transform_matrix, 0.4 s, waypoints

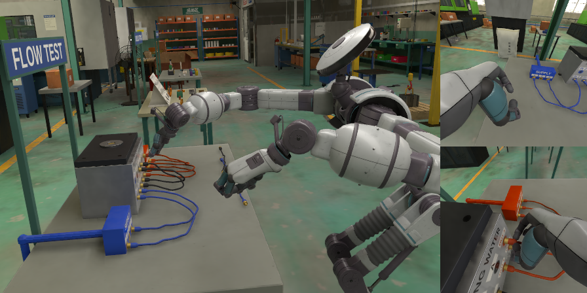R 974 -129 117, 52 32 -79, 14 -95 -30, 0, tips 20 47 133, 28 75 135, 9 56 79. L 567 546 223, 29 -48 -82, -85 -53 1, 9, tips 24 -37 133, 26 -80 135, 8 -54 93. Base. Camera 516 1609 667, 8 -96 -28, -100 -6 -5
right matrix: 0.841 0.139 0.523 0.974 -0.045 -0.945 0.323 -0.129 0.539 -0.296 -0.789 0.117; gripper: 0.000; thumb: 0.020 0.047 0.133; index: 0.028 0.075 0.135; middle: 0.009 0.056 0.079
left matrix: 0.436 -0.851 0.293 0.567 -0.700 -0.525 -0.484 0.546 0.566 0.005 -0.825 0.223; gripper: 0.009; thumb: 0.024 -0.037 0.133; index: 0.026 -0.080 0.135; middle: 0.008 -0.054 0.093
base: 0.000 0.000 0.000

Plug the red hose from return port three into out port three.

right matrix: 0.843 0.144 0.518 0.971 -0.039 -0.945 0.325 -0.130 0.537 -0.294 -0.791 0.118; thumb: 0.026 0.061 0.125; index: 0.030 0.061 0.128; middle: 0.009 0.056 0.078
left matrix: 0.437 -0.851 0.292 0.568 -0.700 -0.525 -0.484 0.546 0.565 0.007 -0.825 0.222
